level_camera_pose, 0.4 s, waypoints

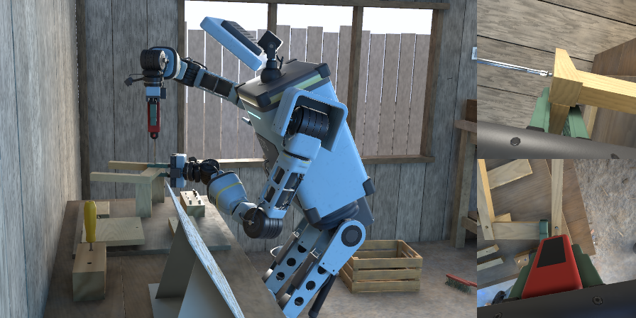R -287 297 2004, 0 100 2, -12 -2 99, 42. L -293 463 1974, -99 -1 10, -1 100 0, 15. Base. Camera 1405, 0 21 98, 100 -2 0
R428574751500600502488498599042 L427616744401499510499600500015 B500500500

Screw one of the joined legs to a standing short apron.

R427580751501600501489499599030 L427623744401503510503600497000
